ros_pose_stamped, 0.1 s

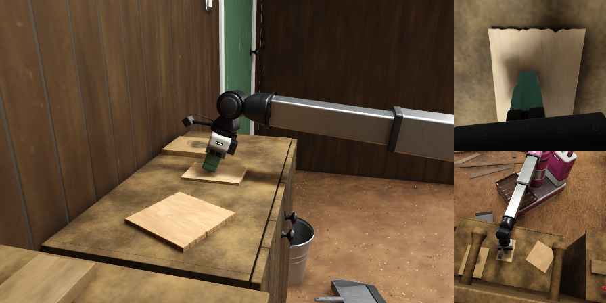R 802 735 27, 19 29 -94, 83 -56 -1, 0. Camera 2 1146 387, 81 -47 -33, -50 -86 0
pose: {position: {x: 0.8020, y: 0.7348, z: 0.0267}, orientation: {x: -0.870, y: -0.460, z: -0.156, w: 0.086}}
gripper: {position: 0.0000}

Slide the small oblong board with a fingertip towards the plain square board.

pose: {position: {x: 0.8046, y: 0.7364, z: 0.0311}, orientation: {x: -0.870, y: -0.459, z: -0.157, w: 0.088}}
gripper: {position: 0.0003}
